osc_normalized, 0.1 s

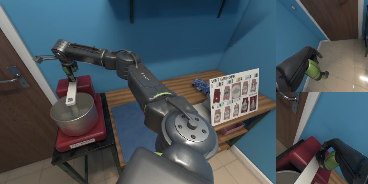R 677 -386 264, 0 1 -100, 87 -48 0, 29, tips 8 24 124, 25 68 125, 6 69 125, -10 42 56, -22 42 51. L 379 357 327, 0 -1 -100, -100 1 0, 36, tips 15 -12 124, 15 -82 125, 7 -43 74, -10 -40 66, -21 -39 60. Base. Head -61 40. Camera 64 -73 637, 37 -67 -64, -88 -48 0

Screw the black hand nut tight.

[0.000, 0.000, 0.000, 0.000, 0.000, -0.023, 0.70, 0.000, 0.000, 0.000, 0.000, 0.000, 0.000, 0.000, 0.000, 0.000, 0.000, 0.000, 0.000, 0.000, 0.000, 0.000, 0.000, 0.000, 0.000, 0.000, 0.000, 0.000, 0.25, 0.000, 0.000, 0.000, 0.000, 0.000, 0.000, 0.000, 0.000, 0.000, 0.000, 0.000, 0.000, 0.000, 0.000, 0.000, 0.000, 0.000, 0.000, 0.000, 0.000]
